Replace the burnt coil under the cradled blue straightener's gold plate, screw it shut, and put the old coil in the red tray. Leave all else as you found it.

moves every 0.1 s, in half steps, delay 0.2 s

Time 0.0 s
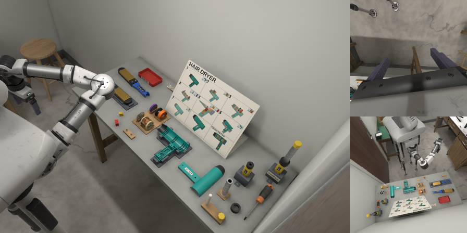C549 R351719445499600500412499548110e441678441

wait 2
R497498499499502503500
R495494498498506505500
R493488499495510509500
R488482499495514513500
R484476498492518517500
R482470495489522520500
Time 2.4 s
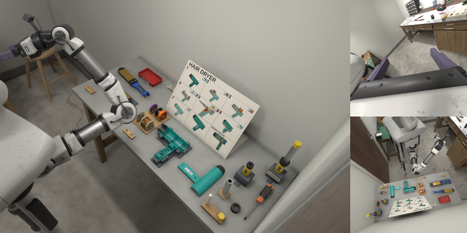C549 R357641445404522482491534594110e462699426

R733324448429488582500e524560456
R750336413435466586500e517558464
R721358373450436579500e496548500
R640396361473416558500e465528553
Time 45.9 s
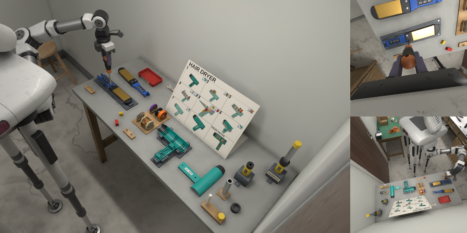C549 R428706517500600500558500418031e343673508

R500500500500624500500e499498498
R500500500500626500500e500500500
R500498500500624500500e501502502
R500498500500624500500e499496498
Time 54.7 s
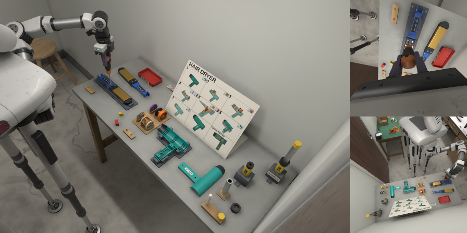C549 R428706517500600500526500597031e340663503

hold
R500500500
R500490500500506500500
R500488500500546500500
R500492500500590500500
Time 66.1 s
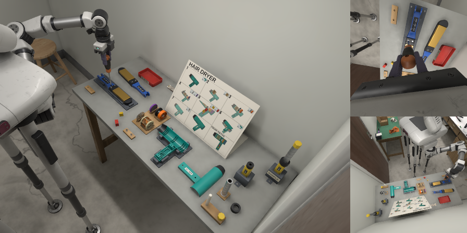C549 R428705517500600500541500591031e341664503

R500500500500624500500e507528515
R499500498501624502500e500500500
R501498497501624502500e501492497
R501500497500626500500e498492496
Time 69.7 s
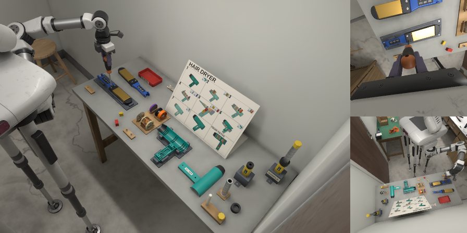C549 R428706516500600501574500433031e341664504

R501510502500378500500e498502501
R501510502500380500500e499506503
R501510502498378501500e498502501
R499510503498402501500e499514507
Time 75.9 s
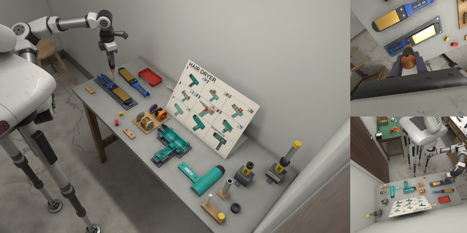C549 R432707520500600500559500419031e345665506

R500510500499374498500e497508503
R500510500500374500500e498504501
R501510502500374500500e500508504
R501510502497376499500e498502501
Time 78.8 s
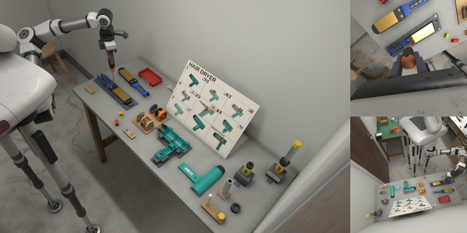C549 R432705520500600500533500406031e347673510

R497498499500624500500e497498499
R500500500500626500500e497500499
R498500501500624500500e499496498
R500500500500624500500e498494496
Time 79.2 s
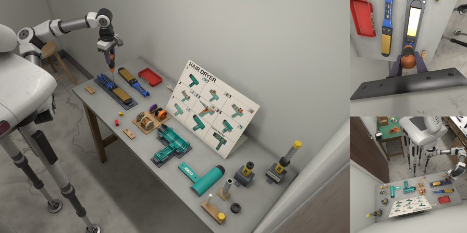C549 R432705520500600500451500413031e347674510

R498500501500624500500e501504502
R498500501501626502500e500498500
R498502501500618500500e501504502
R501510502500578500500
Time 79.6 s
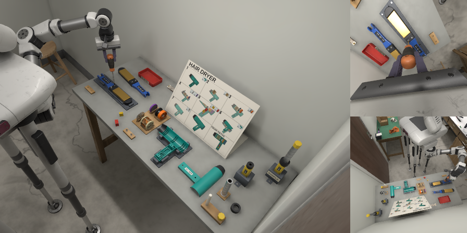C549 R432705520500600500402500480031e346673510

R500518500500526500500
R502516499501458502500
R499510498500406500500
R500510500498378501500e493470485
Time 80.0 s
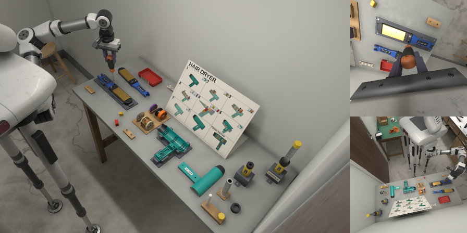C549 R432707520500600500402500522031e346674510

R500510500498372501500e493468484
R502510499498372501500e496466482
R502510499500372500500e496484491
R502510499500372500500e499498498
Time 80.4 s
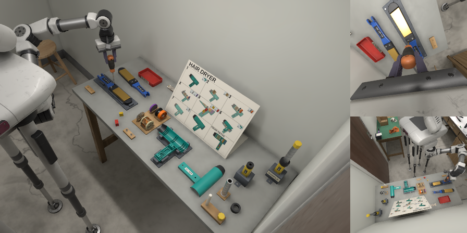C549 R432707520500600500416500445031e345668507

R500510500498370501500e498502501
R501510502498370501500e499504503
R500510500498370501500e497498499
R500510500498372501500e499506503
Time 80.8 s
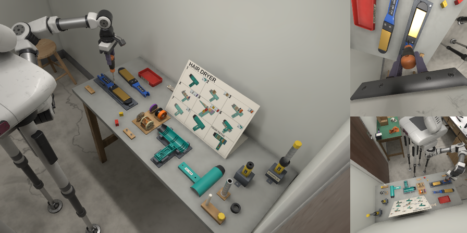C549 R432707520500600500488500401031e345665506

R500510500500372500500e498504501
R501510502498372501500e499506503
R501510502497370499500e499504503
R501510502497370499500e497500499
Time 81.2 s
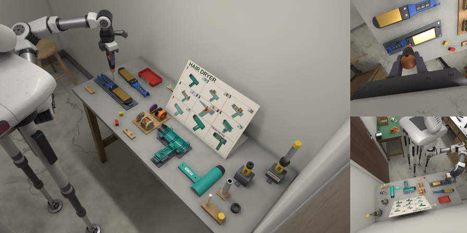C549 R432707520500600501567500426031e345665506

R500510500500372500500e496506502
R500510500500372500500e497510503
R498510501500372500500e497508503
R499510503497370499500e497500499
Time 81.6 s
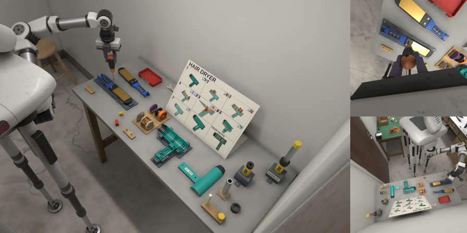C549 R432707520500600501600500504031e345665506

R499510503497370499500e497500499
R498510501498370501500e497496497
R498510501500380500500e495484489
R500510500500420500500
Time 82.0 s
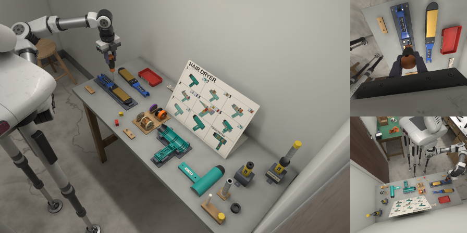C549 R432707521500600500562500579031e345665506

R500510500500464500500
hold
hold
R498500501
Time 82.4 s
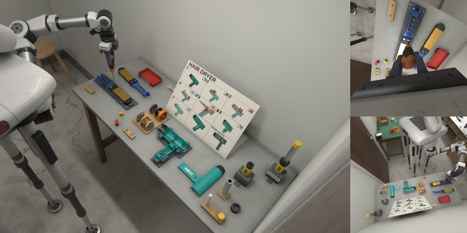C549 R432707521500600501520499598031e345662504

R498490501498506501500
R501488502498546501500
R502492499500590500500
R503500501500618500500
R500500500500624500500e509554529
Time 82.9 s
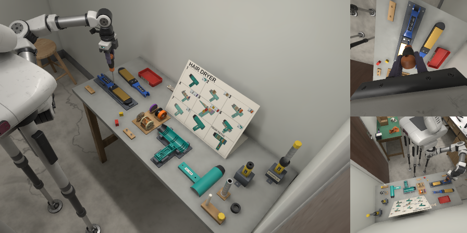C549 R432705521500600500531500595031e345662504

R502498499500624500500
R501500497500624500500e506524513
R501502497500624500500e504508505
R499500498500626500500e498494496
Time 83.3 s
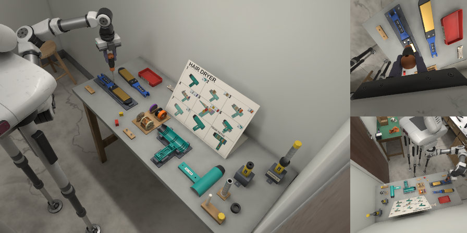C549 R432705521500600500591500542031e347672510

R500500500500626500500e501506502
R500498500500624500500e499498498
R501500497500624500500e500498500
R499500498500624500500e497498499
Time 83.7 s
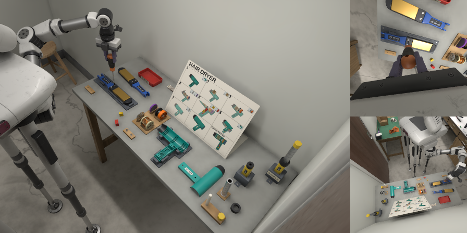C549 R432705520500600500591500459031e347673510

R499500498500626500500e498502501
R499500498500624500500e498504501
R497500499500624500500e497496497
R497500499500624500500e498502501
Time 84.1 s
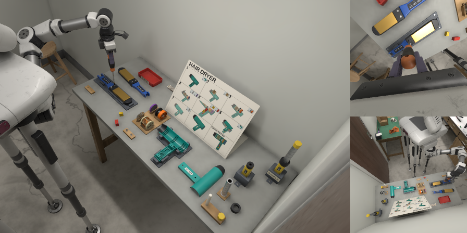C549 R432705520500600500529500404031e347673510

R498498501500626500500e499498498
R500500500500626500500e501504502
R498500501500624500500e498494496
R498500501500624500500e500498500
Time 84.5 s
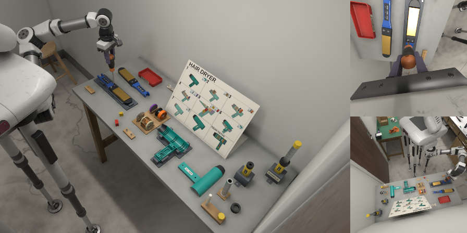C549 R432705520500600500446500416031e347673510

R498500501501624502500e499496498
R501500502500618500500e502512505
R500510500500578500500e502510504
R500518500500526500500e495500498
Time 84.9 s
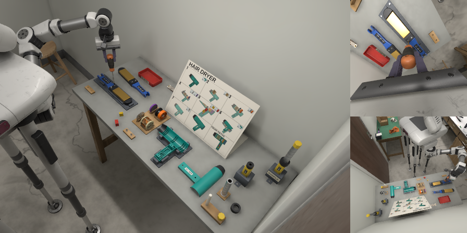C549 R432705520500600500401500485031e346673510

R500516500501458502500e491478489
R500510500500408500500e492462482
R500510500500380500500e492454477
R500510500500374500500e495470485
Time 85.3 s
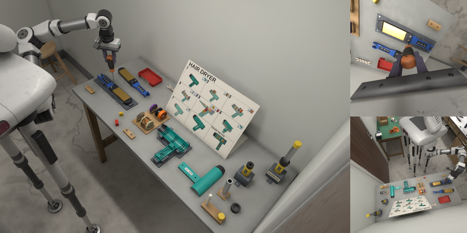C549 R432707520500600500400500509031e346672509

R502510499498374501500e499484492
R502510499498374501500e501504502
R500510500498372501500e500500500
R500510500498372501500e501506502
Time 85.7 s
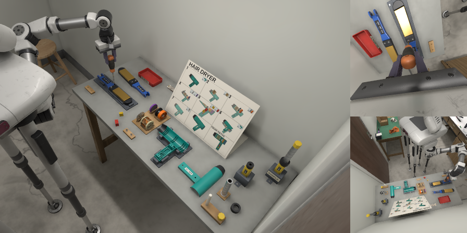C549 R432707520500600500426500433031e345666506

R501510502498372501500e501504502
R500510500498374501500e501502502
R500510500498374501500e500506504
R500510500498374501500e500500500
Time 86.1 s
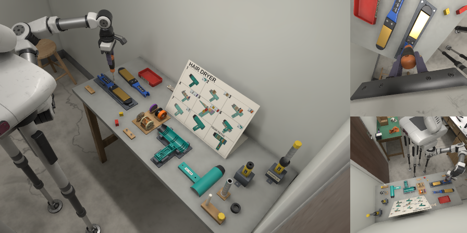C549 R432707520500600500502500400031e345666506

R501510502498372501500e502508504
R501510502498372501500e500502500
R500510500497372499500e499506503
R498510501497374499500e499506503
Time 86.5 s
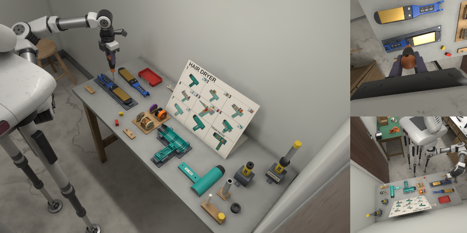C549 R433707520500600501577500436031e346665506

R498510501497374499500e496502500
R499510503498372501500e499506503
R498510501498372501500e498502501
R498510501498372501500e498494496
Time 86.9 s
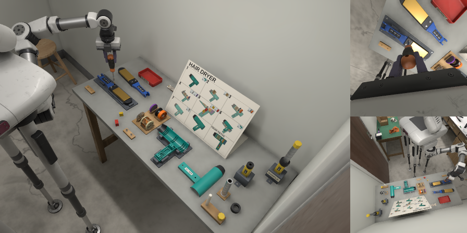C549 R432707521500600501599500515031e345665506

R498510501499374498500e494488492
R498510501500380500500e496496495
R500510500500420500500
R500510500498464501500
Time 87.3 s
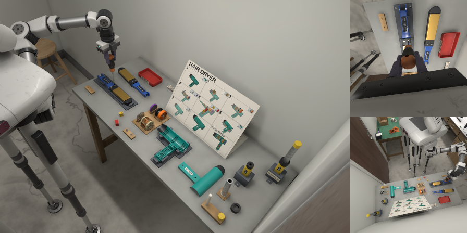C549 R432706521500600500553500585031e345663505

hold
hold
R498500501
R498490501500506500500
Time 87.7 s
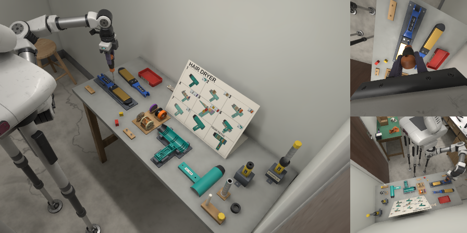C549 R432706521500600500520500598031e345663504

R500488500500546500500
R502492499500590500500
R503498501500618500500e511552530
R503500501500624500500
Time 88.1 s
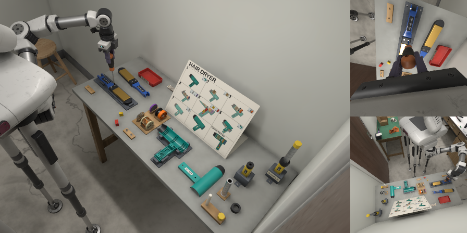C549 R432705521500600500539500592031e345663505

R502500499500624500500e511536519
R502500499500624500500e506516508
R502500499500626500500e502496499
R502500499500626500500e501504502
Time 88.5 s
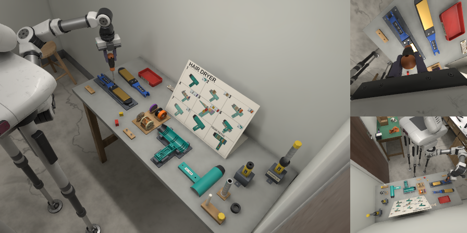C549 R432705521500600500595500532031e347673510

R501500497500624500500e499498498
R501500497500624500500e501504502
R499500498500624500500e498492496
R499500498500626500500
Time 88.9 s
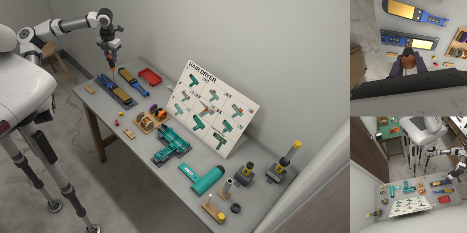C549 R433705521500600500586500449031e347673510

R499500498500626500500e497498499
R499500498500624500500e497498499
R497498499500624500500e496490495
R497500499500624500500e498506501
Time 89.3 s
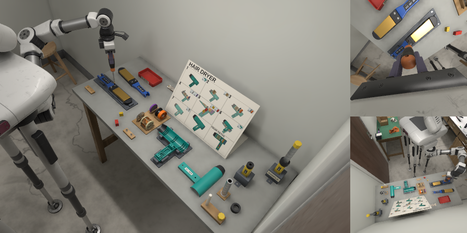C549 R433705520500600500517500402031e348674510

R497500499500626500500e500502500
R497500499500626500500e497500499
R497498499500624500500e497498499
R498500501500624500500e498492496
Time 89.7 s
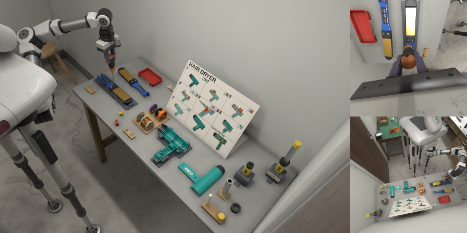C549 R432705520500600500437500422031e347673510

R499500503500624500500e501504502
R499502503500618500500e499496498
R500510500500578500500e497496497
R500518500501526502500e494494496
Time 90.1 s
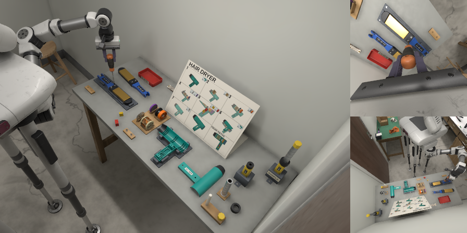C549 R432705520500600500400500496031e346673510

R499516498500458500500e494486492
R499510498500408500500e493482490
R502510499500380500500
R502510499498374501500
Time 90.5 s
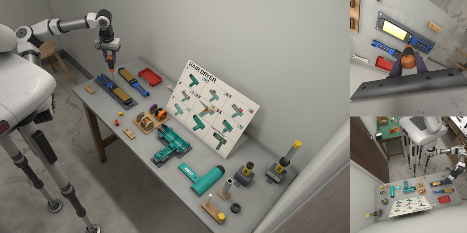C549 R432707520500600500400500501031e346671509

R503510501498374501500e499482492
R502510499498374501500e499496498
R503510501498374501500e502504504
R500510500498372501500e501504502
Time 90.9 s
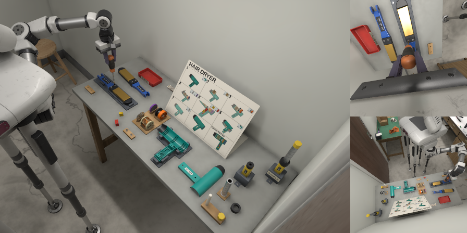C549 R432706520500600500433500426031e345665506

R501510502498372501500e500502500
R501510502498372501500e500510504
R501510502498374501500e501502502
R501510502498374501500e500506504
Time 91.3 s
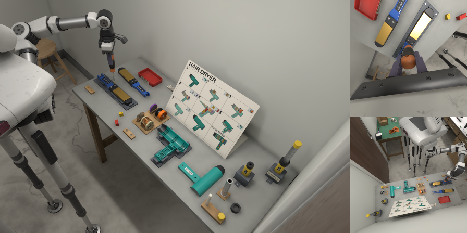C549 R433706520500600500512500401031e345665506

R501510502500374500500e498504501
R501510502498372501500e498504501
R499510503497372499500e497508503
R498510501499372498500e496502500
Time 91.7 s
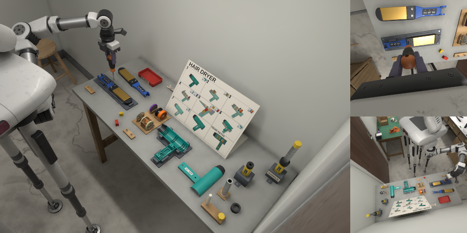C549 R433706520500600501583500444031e346665506

R498510501500374500500e497508503
R498510501498374501500e498504501
R499510503498374501500e499506503
R498510501499372498500e496496495
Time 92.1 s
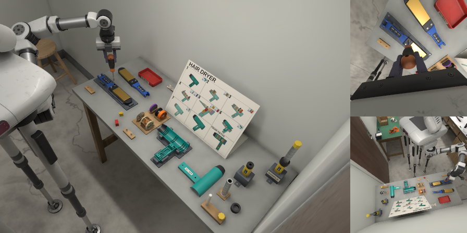C549 R432706521500600501597500526031e345665506

R498510501500372500500e495484489
R498510501500380500500e494470481
R498510501498420501500
hold
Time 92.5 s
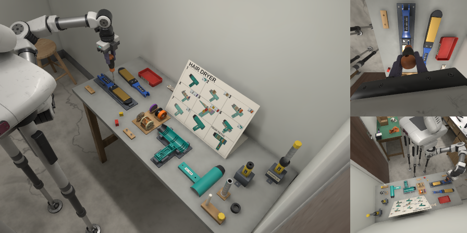C549 R432706521500600500544500590031e345663505

hold
R500510500500498500500
hold
hold
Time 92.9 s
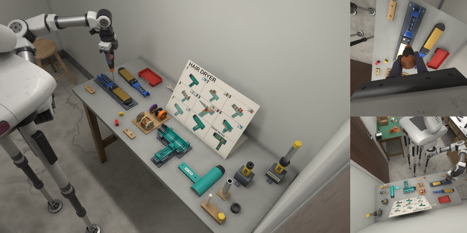C549 R432706521500600500521500598031e345660503

R500500500
R500490500498508501500
R501488502498546501500
R501492502500590500500
R503500501500618500500
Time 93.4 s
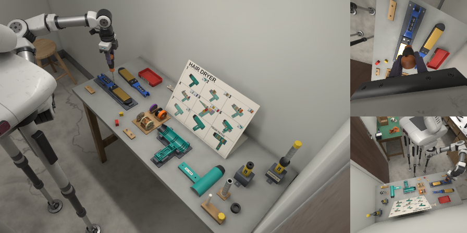C549 R432706521500600500523500597031e345660503

R502500499500624500500
R502500499500624500500e513554529
R502500499500624500500e510544522
R502500499500626500500e507520510
